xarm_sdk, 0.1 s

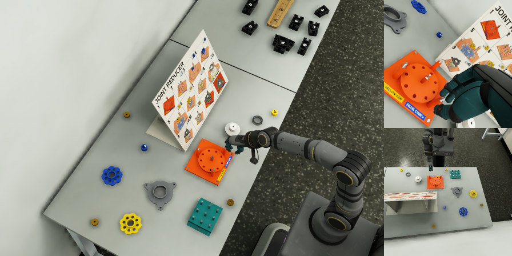R 501 -57 119, 0 0 -100, 100 0 0, 14, tips 13 26 105, 18 53 106, 3 52 105. Base. Camera 315 723 1598, 22 -46 -86, -87 -50 4
arm.set_servo_cartesian([501.5, -56.6, 119.4, 180.0, 0.2, 90.0])
arm.set_gripper_position(145)
arm.move_thumb(12.6, 26.2, 104.6)
arm.move_index(17.7, 52.8, 105.6)
arm.move_middle(3.5, 52.4, 105.1)
base.move(0.0, 0.0, 0.0)

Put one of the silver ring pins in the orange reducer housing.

arm.set_servo_cartesian([501.3, -57.5, 119.5, 180.0, 0.0, 90.0])
arm.set_gripper_position(149)
arm.move_thumb(12.6, 26.0, 104.6)
arm.move_index(17.7, 53.0, 105.6)
arm.move_middle(3.5, 52.6, 105.0)
base.move(1.0, 21.8, 2.2)
